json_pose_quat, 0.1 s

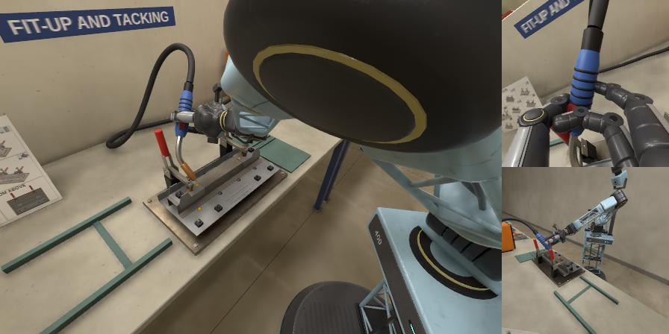R 724 -356 1067, 81 -50 -32, -59 -65 -47, 0, tips 0 -36 182, 30 20 178, 0 -29 124, -30 15 176. Base. Camera 472 284 1433, 4 -77 -64, -99 -10 5
{"arm": {"position": [0.724, -0.356, 1.067], "rotation": [0.010, 0.697, -0.416, 0.584], "gripper": 0.000, "thumb": [0.000, -0.036, 0.182], "index": [0.030, 0.020, 0.178], "middle": [0.000, -0.029, 0.124], "ring": [-0.030, 0.015, 0.176]}, "base": [0.000, 0.000, 0.000]}

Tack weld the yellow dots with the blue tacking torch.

{"arm": {"position": [0.703, -0.364, 1.082], "rotation": [-0.012, 0.718, -0.390, 0.577], "thumb": [0.000, -0.020, 0.179], "index": [0.030, 0.008, 0.174], "middle": [0.000, -0.030, 0.124], "ring": [-0.030, 0.006, 0.173]}}
